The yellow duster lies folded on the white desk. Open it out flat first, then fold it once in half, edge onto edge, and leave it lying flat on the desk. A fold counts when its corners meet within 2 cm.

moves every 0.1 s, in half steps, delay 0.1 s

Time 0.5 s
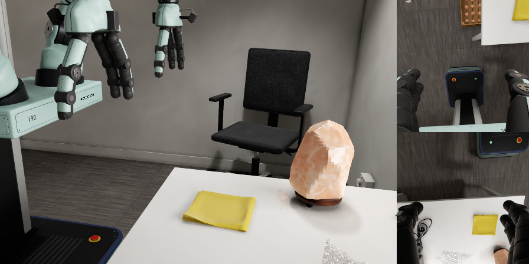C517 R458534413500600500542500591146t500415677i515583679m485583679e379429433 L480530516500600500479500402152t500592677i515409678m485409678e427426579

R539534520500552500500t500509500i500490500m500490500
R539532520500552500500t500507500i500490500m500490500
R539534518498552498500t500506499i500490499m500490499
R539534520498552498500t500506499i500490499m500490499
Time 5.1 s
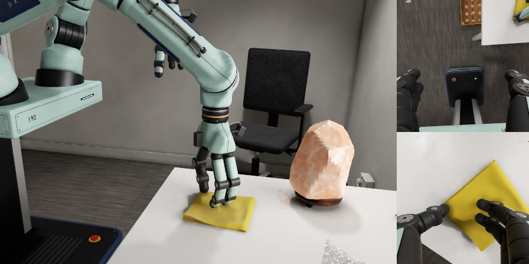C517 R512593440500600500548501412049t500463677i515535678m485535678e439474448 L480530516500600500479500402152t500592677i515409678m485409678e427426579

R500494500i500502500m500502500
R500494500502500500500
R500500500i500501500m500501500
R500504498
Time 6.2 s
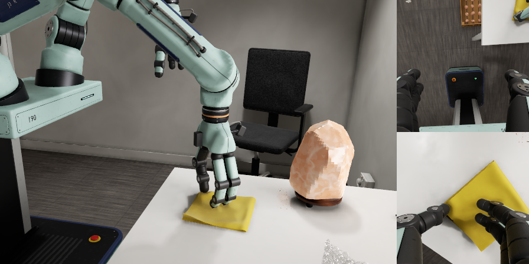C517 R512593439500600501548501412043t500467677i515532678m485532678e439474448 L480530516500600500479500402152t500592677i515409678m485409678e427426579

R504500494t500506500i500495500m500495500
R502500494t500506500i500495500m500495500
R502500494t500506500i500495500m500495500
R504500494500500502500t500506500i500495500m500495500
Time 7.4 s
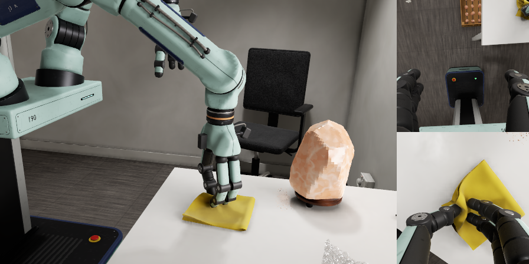C517 R514593435499600502548503412006t500487677i515515678m485515678e440478446 L480530516500600500479500402152t500592677i515409678m485409678e427426579

R504500496t500507499i500494499m500494499
R504502496502500502500t500507499i500494499m500494499
R504502494i500494499m500494499
Rt500502499m500494500
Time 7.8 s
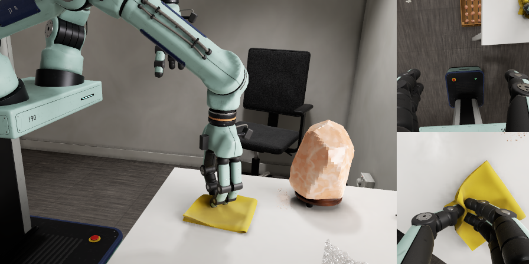C517 R515593434498600503548504412000t500492678i515511679m485511679e440480446 L480530516500600500479500402152t500592677i515409678m485409678e427426579

Ri500494500
Ri500493499m500493499
Ri500493499m500493499
R500490500t500506498i500496498m500495498
R500474500498500498500t500511496i500494497m500493497
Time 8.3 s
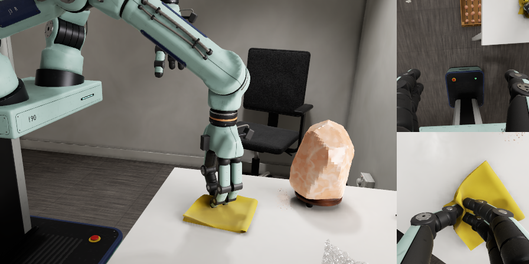C517 R515593434498600503548504412000t500489678i515508679m485508680e440479446 L480530516500600500479500402152t500592677i515409678m485409678e427426579

R500462500496500496500t500515494i500491495m500490495
R498458502494500496500
R500468502
R500486500i500490496
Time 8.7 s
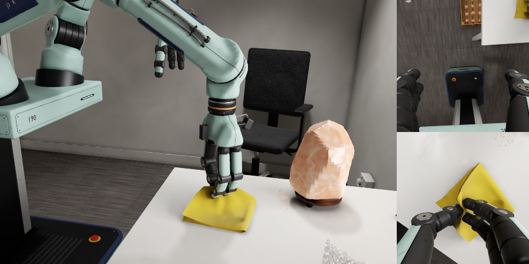C517 R515585434500600500548500412000t500491678i515509679m485508679e438472447 L480530516500600500479500402152t500592677i515409678m485409678e427426579

hold
hold
hold
hold
R498500500 L498502498500502498500
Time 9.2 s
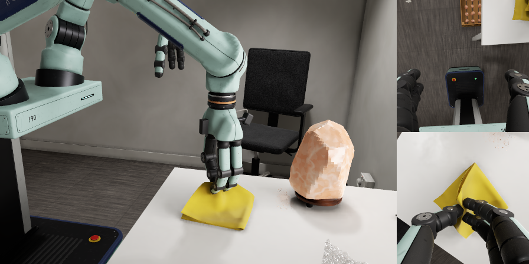C517 R515584434500600500548500412000t500491678i515509679m485508679e438472447 L480530516500600500479500402152t500592677i515409678m485409678e427426579

R488502503502500502500 L491514484500514492500t500496500i500504500m500504500
R478504505504500504500 L485526471501528486500t500493500i500508500m500508500
R472506505506500504500 L480534463501536482500t500490500i500510500m500510500
R472506503506500504500 L480534461501536480500t500489500i500510500m500510500
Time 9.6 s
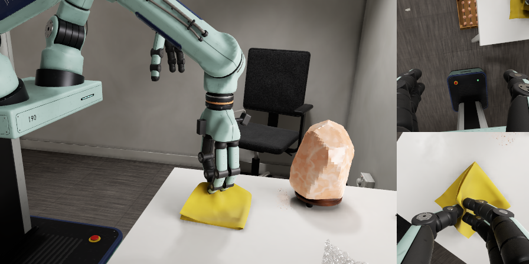C517 R511585435498600503548503412000t500491678i515509679m485508679e437471446 L478535511509600500463503407145t500585677i515417678m485417678e426425576

R472504505506500506500 L480534463501536480500t500491500i500510500m500510500
R474500507508500506500 L482534463501536480500t500492500i500511500m500511500
R474500505508500506500 L482534463499536482500t500494500i500511500m500511500
R472500505508500504500 L480534463499536482500t500494500i500511500m500511500
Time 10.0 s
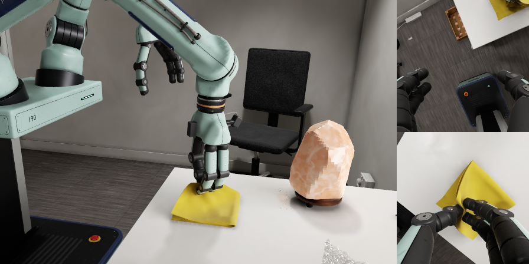C517 R506586436495600507548509413000t500491678i515509679m485508679e435469443 L475541504521598497443510419124t500575677i515428678m485428678e423425570

R472502505508500506500 L482534465501534480500t500494500i500511500m500511500
R472500505506500506500 L482536465501534480500t500493500i500511500m500511500
R472500505506500506500 L484538463501534480500t500492500i500511500m500511500
R472500505508502506500 L486540461503534480500t500492500i500511500m500511500
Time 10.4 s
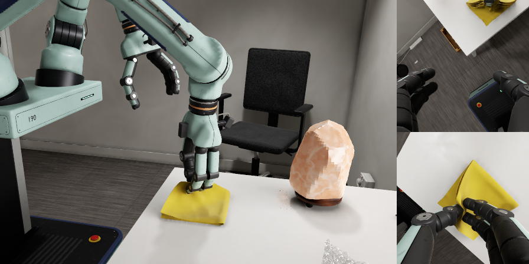C517 R500586437492599512547515413000t500491678i515509679m485508679e432468441 L471549495533594491425520436104t500568677i515441678m485441678e419426562

R472500505508500506500 L488542459507532478500t500491500i500512500m500512500
R472500503506500504500 L490544458507532478500t500491500i500512500m500512500
R474498505506500504500 L494546458509530476500t500491500i500512500m500512500e454526418
R472498505508500506500 L496550458511528473500t500491500i500510500m500510500
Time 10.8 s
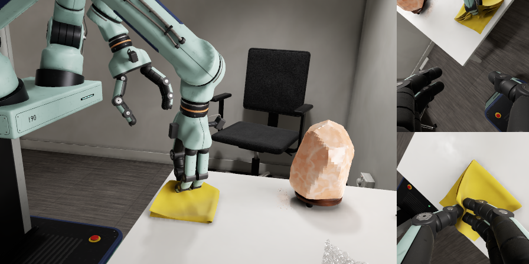C517 R493586438488598518546522414000t500491678i515509679m485508679e430466438 L469560485546588486416538460077t500556677i515457678m485457678e412431546

R474500505508500506500 L498552454511528473500t500491500i500505500m500505500
R476500503508500506500 L500552452511528473500t500490500i500504500m500504500
R486496499512500505500 L500554454513528471500t500490500
R498494490518500507500 L502554454513526471500t500498499i500503499m500503499e458568420
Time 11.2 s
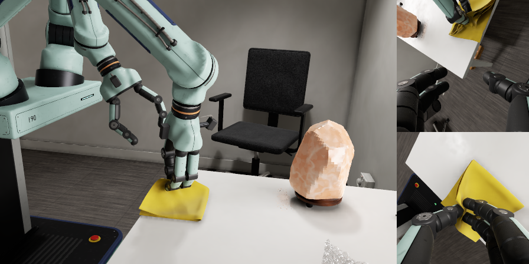C517 R489585439485596524546528416000t500491678i515509679m485508679e428467435 L469570477557580483418554479061t500546677i515462678m485462678e398442525

R505494484520500507500 L502556452513526471500t500491498i500508498m500508498e495566440
R507494488518502507500 L504556452513528471500t500497500i500500499m500500499e514568449
R504494494512502505500 L502556452511528471500t500497500i500501500m500501500e518570453
L502554450511528471500t500499501i500496501m500496501e520574457
